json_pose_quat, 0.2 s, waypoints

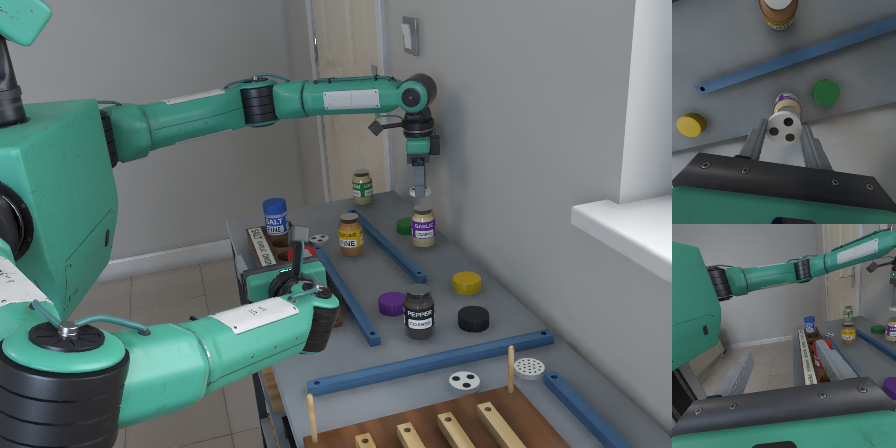R 446 -59 201, -32 95 -1, 95 32 -1, 85. L 732 374 141, 0 1 -100, 16 99 1, 45. Base. Camera 585 -1003 639, -3 92 -38, 100 0 -9
{"right": {"position": [0.446, -0.059, 0.201], "rotation": [0.574, -0.417, -0.574, -0.408], "gripper": 0.085}, "left": {"position": [0.732, 0.374, 0.141], "rotation": [0.000, -0.079, -0.997, -0.005], "gripper": 0.045}, "base": [0.000, 0.000, 0.000]}

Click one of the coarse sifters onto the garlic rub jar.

{"right": {"position": [0.445, -0.059, 0.201], "rotation": [0.574, -0.416, -0.574, -0.409]}, "left": {"position": [0.735, 0.378, 0.141], "rotation": [-0.002, -0.061, -0.998, -0.007], "gripper": 0.035}}
